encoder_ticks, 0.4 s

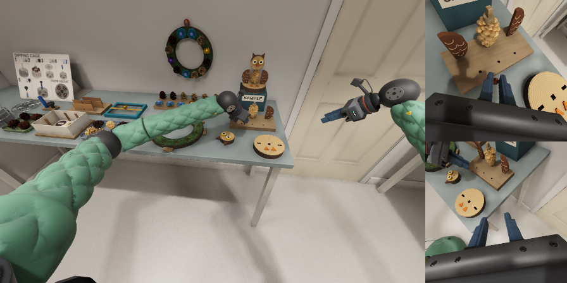R joints 36 54 -19 108 -97 79 -23, 788 -369 188, 39 55 -74, 82 -57 0, 34. L joints 64 29 -69 98 -129 61 25, 883 -48 80, 50 -44 -74, -66 -75 0, 13. Torso joints 641. Base. Camera 147 8 586, 73 11 -67, 15 -99 0
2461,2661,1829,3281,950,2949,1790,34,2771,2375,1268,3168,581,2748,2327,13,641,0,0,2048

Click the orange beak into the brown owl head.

2460,2661,1829,3279,950,2949,1788,34,2732,2483,1283,3304,581,2757,2351,0,640,0,0,2048
